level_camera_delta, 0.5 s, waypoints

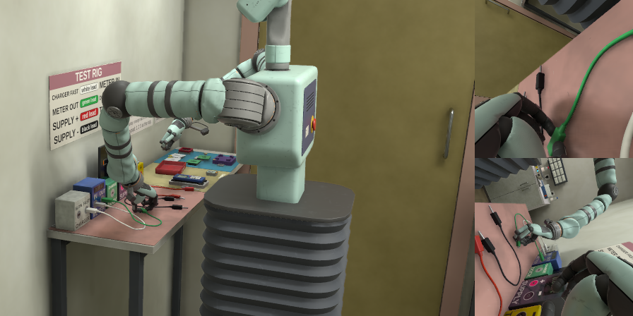R -216 518 2028, -49 86 -18, -18 -30 -94, 7, tips 14 25 90, 15 54 92, 5 36 63. L -247 651 1792, -22 93 30, -80 0 -61, 3, tips 15 -27 90, 15 -49 91, 6 -36 59. Base. Camera 651, 1 25 97, 100 -6 0

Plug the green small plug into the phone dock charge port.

R500500500500500500499t500500500i500500500m500500500 L500501500500500500497t501488494i503513493m500500496 B500500500
